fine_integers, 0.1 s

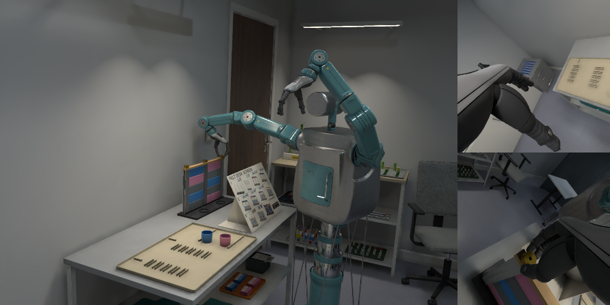R 255 -671 281, 0 0 -100, -75 66 0, 21, tips 14 28 124, 21 65 125, 4 63 125. L 479 184 624, 0 0 -100, -100 0 0, 96, tips 15 12 123, 21 -106 124, 4 -106 125. Base. Camera 1537 1370 750, -54 -82 -18, -84 54 4
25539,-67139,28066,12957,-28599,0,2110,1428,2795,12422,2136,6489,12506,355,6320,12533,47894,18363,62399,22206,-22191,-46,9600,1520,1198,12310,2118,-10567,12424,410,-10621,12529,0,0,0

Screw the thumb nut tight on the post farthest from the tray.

25468,-67261,28266,13701,-28250,1,2300,1428,2695,12422,2136,6689,12506,355,6520,12533,47831,18369,62416,22207,-22195,-41,9600,1520,1198,12310,2118,-10567,12424,410,-10621,12529,3,7,2
